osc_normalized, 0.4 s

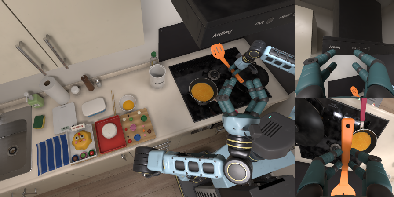R 515 -235 1150, 15 5 -99, -29 96 0, 15, tips 18 -12 130, 19 19 131, -19 16 131, -19 -14 130. L 217 127 1651, 84 -34 42, -37 -93 0, 41, tips 19 28 131, 19 -28 131, -19 -28 131, -19 28 131. Base. Camera 53 415 2061, 44 -9 -89, -30 -95 -5

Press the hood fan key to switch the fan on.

[0.001, -0.013, -0.003, 0.000, 0.000, 0.000, 0.99, 0.000, 0.000, 0.000, 0.000, 0.000, 0.000, 0.000, 0.000, 0.000, 0.000, 0.000, 0.000, 0.000, -0.019, 0.001, 0.000, 0.000, 0.000, 0.28, 0.000, 0.000, 0.000, 0.000, 0.000, 0.000, 0.000, 0.000, 0.000, 0.000, 0.000, 0.000, 0.036, -0.527, -0.001]
